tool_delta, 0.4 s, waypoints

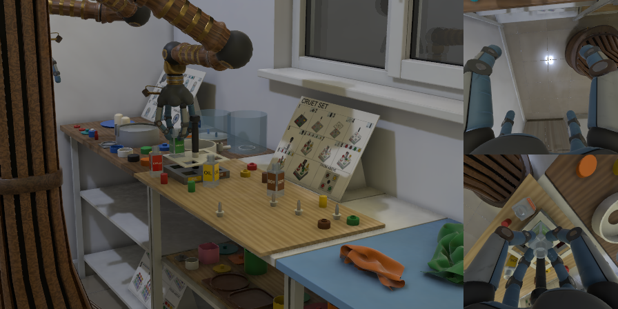R -194 543 2364, 0 100 0, 86 0 51, 36, tips 0 -27 178, 27 0 178, 0 28 177, -28 0 178. L -772 389 2687, 0 100 0, 94 0 -33, 195, tips 0 110 179, 110 0 179, 0 -110 179, -110 0 179. Base. Camera 698, 0 25 97, 100 0 0

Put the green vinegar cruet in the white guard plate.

R500500510500500500485t500514493i478500488m500480490r521500489 L500500500
